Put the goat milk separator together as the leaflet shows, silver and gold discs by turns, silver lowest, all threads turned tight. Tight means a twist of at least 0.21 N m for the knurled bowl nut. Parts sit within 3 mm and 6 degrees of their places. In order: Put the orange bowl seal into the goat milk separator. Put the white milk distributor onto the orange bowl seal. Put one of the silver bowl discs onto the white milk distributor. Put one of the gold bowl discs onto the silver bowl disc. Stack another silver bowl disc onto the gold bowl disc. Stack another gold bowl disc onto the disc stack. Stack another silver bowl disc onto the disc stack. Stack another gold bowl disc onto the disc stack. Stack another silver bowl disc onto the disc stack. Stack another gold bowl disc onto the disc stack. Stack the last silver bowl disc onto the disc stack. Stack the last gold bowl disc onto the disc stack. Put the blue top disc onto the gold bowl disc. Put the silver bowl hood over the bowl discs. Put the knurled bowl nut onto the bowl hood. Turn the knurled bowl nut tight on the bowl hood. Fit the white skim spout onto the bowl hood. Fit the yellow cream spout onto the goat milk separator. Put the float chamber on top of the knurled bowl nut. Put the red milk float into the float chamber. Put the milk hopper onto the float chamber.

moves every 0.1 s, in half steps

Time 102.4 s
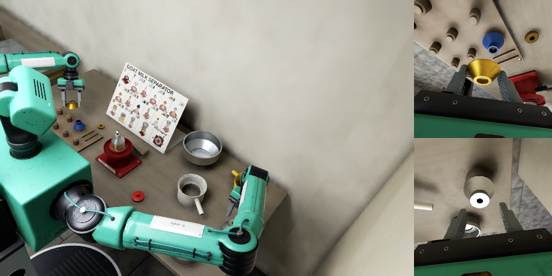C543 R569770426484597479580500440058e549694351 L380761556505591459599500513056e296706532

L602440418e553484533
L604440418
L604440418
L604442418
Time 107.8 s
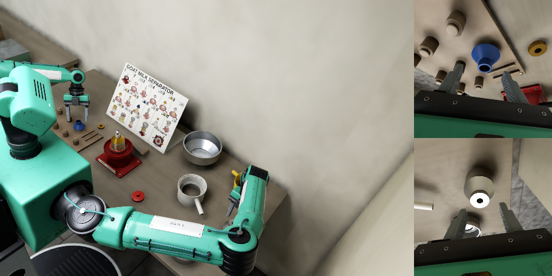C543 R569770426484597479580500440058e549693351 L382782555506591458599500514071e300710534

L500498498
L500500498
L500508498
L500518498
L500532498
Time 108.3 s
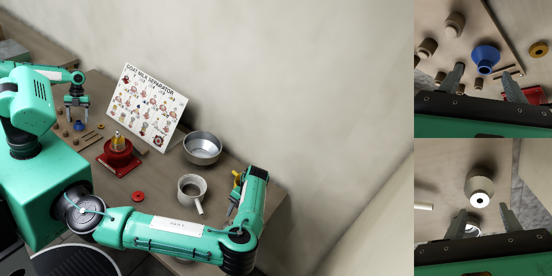C543 R569770426484597479580500440058e549693351 L382784555506591458599500514071e300710534

L500538498
L500534498
L498522500
L498512500
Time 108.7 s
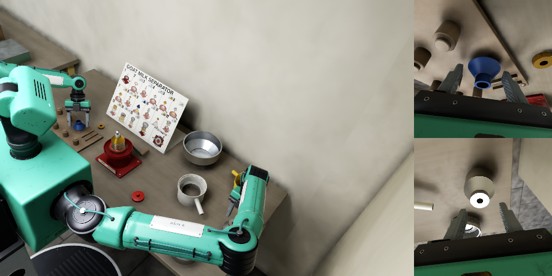C543 R569770426484597479580500440058e549693351 L382791555506591458599500514071e302712535

L500506498
hold
hold
L500498500500500500483
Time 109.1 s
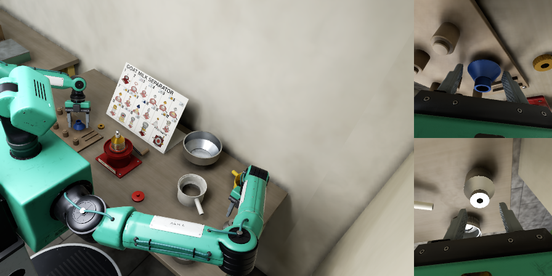C543 R569770426484597479580500440058e549693351 L382792555506591458599500514071e302712535

hold
hold
hold
L498498498
L498498498500500500497
hold
L500498498
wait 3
L500498498
hold
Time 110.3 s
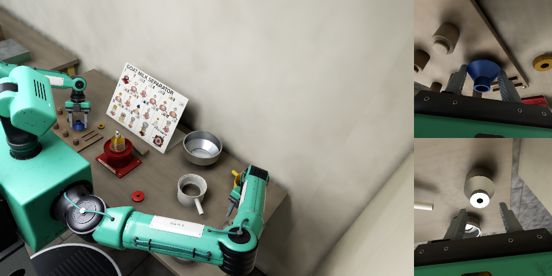C543 R569770426484597479580500440058e549693351 L382792555506590458599500514056e302712535

hold
L500498498
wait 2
L500482498
L502462498
L507434493
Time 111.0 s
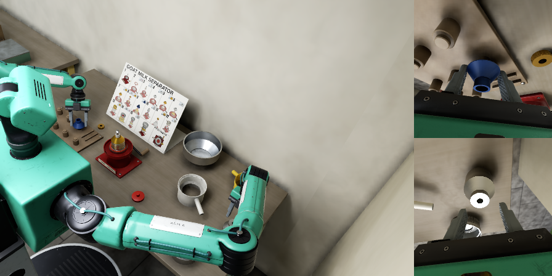C543 R569770426484597479580500440058e549693351 L383788555506591458599500514056e301712535

L518414483
L538400467
L556398452500500500500e520478513
L571404442e535474524
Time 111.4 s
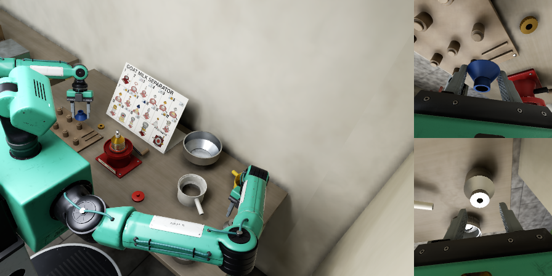C543 R569770426484597479580500440058e549693351 L390769548506591458599500514056e302708535

L578412437e546476526
L582422435e559482531
L586426432e565480532
L589434428e575476532
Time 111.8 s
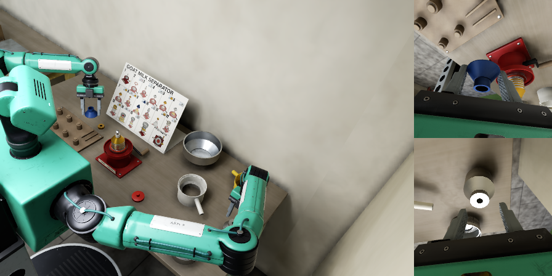C543 R569770426484597479580500440058e549693351 L408752535506591458599500514056e313703541

L591442425e583476531
L595452423e595476530
L597464423e604480526
L593486425e600486521
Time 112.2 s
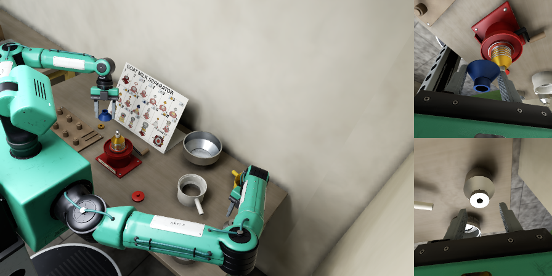C543 R570770426484597479580500440058e549693351 L428742519505591458599500513056e332698547

L582508433
L552524455
L525528478
L505518495
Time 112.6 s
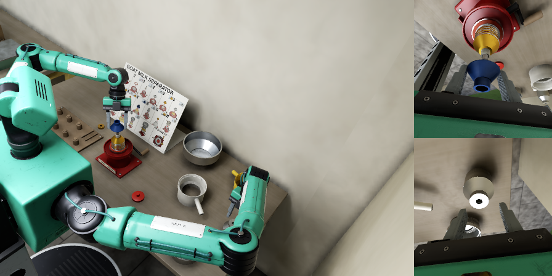C543 R570770426484597479580500440058e549693351 L441745509505591458599501513056e346698549

hold
L496500501
hold
hold
hold
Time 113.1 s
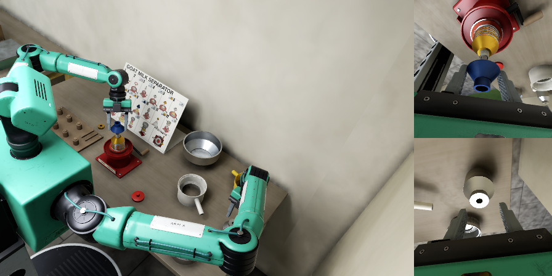C543 R570770426484597479580500440058e549693351 L441746509506591458599500514056e346699549

L496500501
hold
hold
hold
L496512499
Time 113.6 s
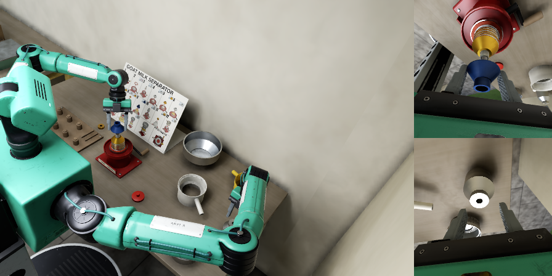C543 R570770426484597479580500440058e549693351 L441746509506591458599500514056e346699549

R498500500 L496530499
R495512505 L496548501
R493526507 L498558500
R495534507 L498552500
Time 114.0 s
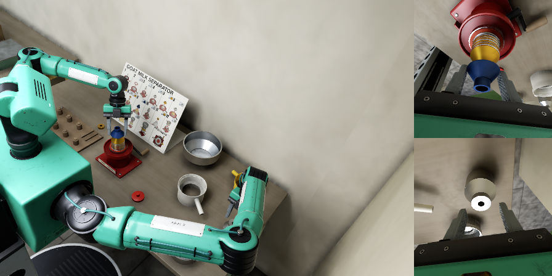C543 R569773427484597480580500440058e550694353 L440756509506591458599500514056e346703550

R496532503 L498536498
R496520501 L498518498
R496508499 L498508498
hold
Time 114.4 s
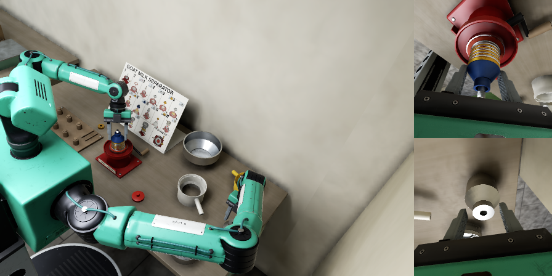C543 R569778428484597479580500440058e550696354 L441761509506591458599500514056e346706550

hold
R500498500500500498472 L498500500500500500512
hold
hold
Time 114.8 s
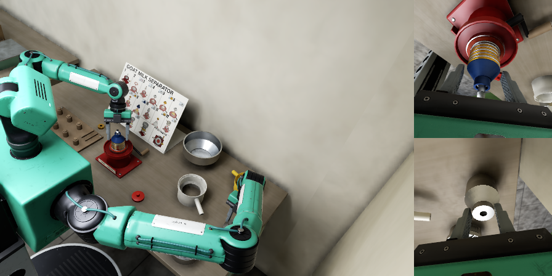C543 R569779428485597479580500440037e550696354 L441761510506591458599500514068e346706550

hold
hold
hold
R498496498500500500490
hold
hold
R498496498
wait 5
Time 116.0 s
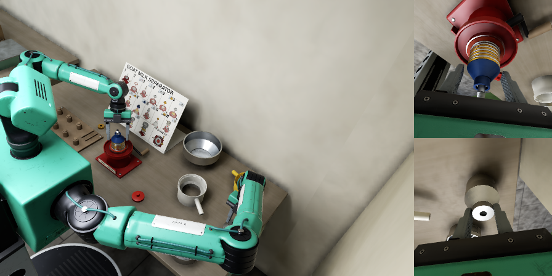C543 R569779427485597479580500440037e550696354 L441761510506591458599500514068e346706550

R496478501 L495486509
R490456503e500496500 L493470521e494482499
R466430519e499480504 L491452536
R440414536e498466514 L488444548502502500500
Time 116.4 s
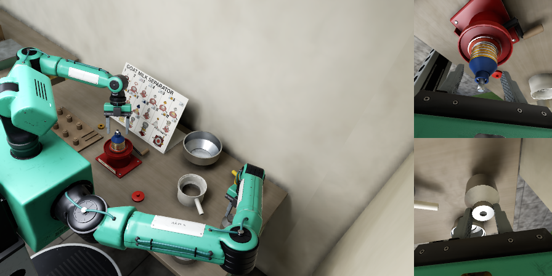C543 R565769430485597480580500440037e550694353 L440754515506591458599500514068e345703549

R418406553 L476466566506508499500
R405412561 L464498579512514500484
R396420564 L449538587518522502500
R394424567e498456563 L439566589524528501500e465512497
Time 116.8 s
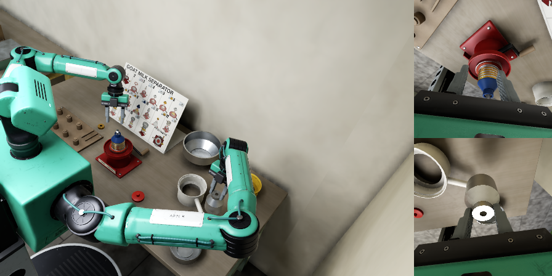C543 R545751443485597479580500440037e550686360 L432757532501594467600500501052e339702549

R392430567e495454571 L433582590526530499500e459516495
R390432569e492454580 L433584590528532498500e457518492
R390436569e489458584 L433584588528532496500e454524490
R390438571500502500500e484456589 L435580587527532494500e452522488
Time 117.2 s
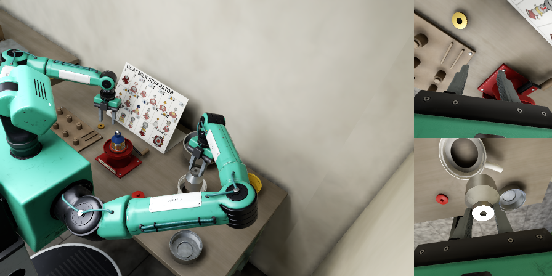C543 R522737457485597479580500440037e548676375 L418774551497599486598500478052e330706547

R388444571e476456596 L436574583523528493500e452522486
R386446572500500500500e469456601 L441564574521524493500e458518485
R386448572e463458602 L456548552516516496500
R386452572e455462605 L474530530510510497500
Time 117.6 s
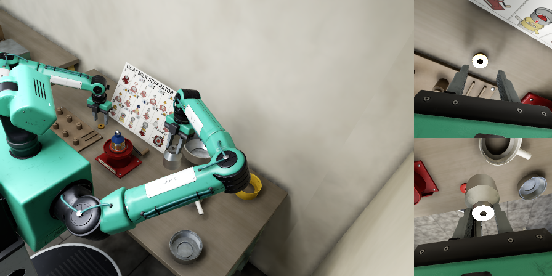C543 R498726472485596478580499440037e542667395 L407787565500600499593500463052e320709544

R386458572e449466604 L490514513
R384462572e441470605
R383466574e433474606
R383470574e427478603
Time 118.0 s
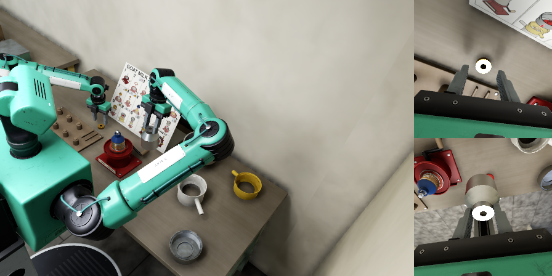C543 R474719488484596478580499440037e530660416 L406788566500600500593500462052e319710543

R383478574e421486601
R383490574e416496600
R385510574e412508598
R390530569e415520592
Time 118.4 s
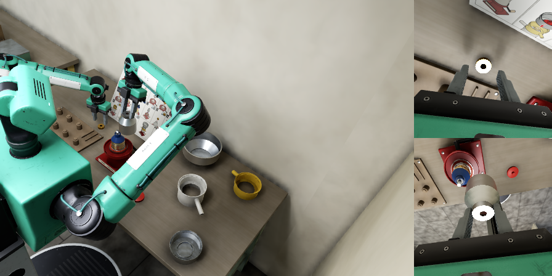C543 R448719504484596477580499440037e512658437 L406788566500600500593500463052e319710543

R414560554e434536577
R444582536502500500500e459546558
R476576515e481542537
R496554503e496530519
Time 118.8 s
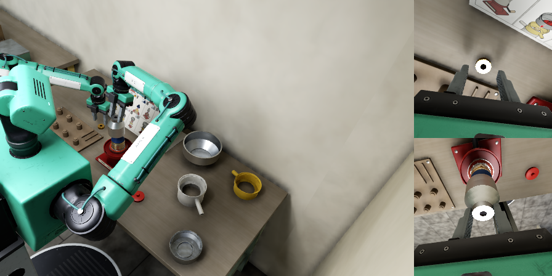C543 R438734511484596478580499440037e502665449 L406789566500600500593500463052e319710544

R504526497
hold
hold
hold
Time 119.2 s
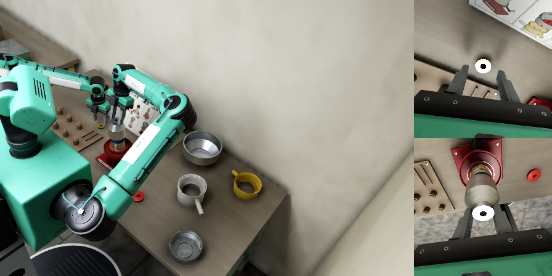C543 R438736511484596478580499440037e503666449 L406788566501600500593499463052e319710544

hold
R503500496 L503498496
hold
L503496496
hold
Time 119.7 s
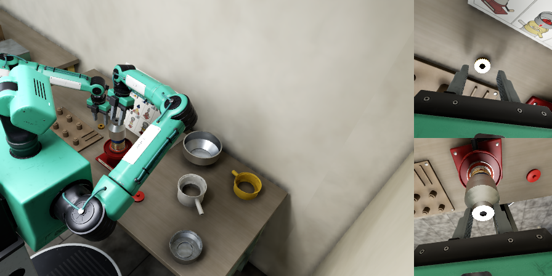C543 R438737511484596478580499440037e503667449 L407788566500600500593500463052e319710544

hold
hold
R502514498
R502532498 L500500498
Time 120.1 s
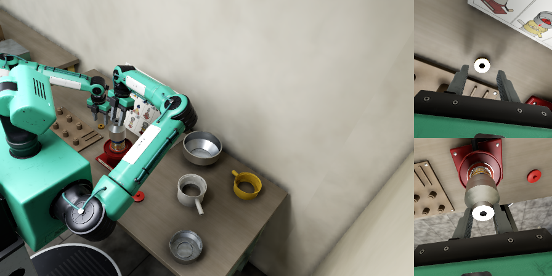C543 R438739511484596478580499440037e503667450 L407788566501600500593499463052e319710544

R501552496 L498516498
R501560496 L498532498
R501554496 L498538498
R500538498e495518511 L500532498
